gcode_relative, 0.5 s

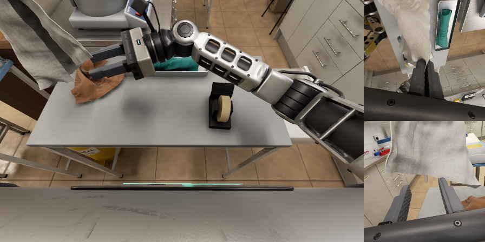R 372 192 1013, -31 95 -9, 95 31 0, 45. L 388 275 1216, 19 -41 -89, 92 -24 31, 3. Base. Head 0 62. Camera 104 0 1253, 47 0 -88, 0 -100 0

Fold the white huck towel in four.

T1 G91 G1 X-10.4 Y36.5 Z-3.3 A0.0 B0.5 C0.1 S45.4
T2 G91 G1 X0.0 Y0.0 Z0.0 A0.0 B0.0 C0.0 S4.2
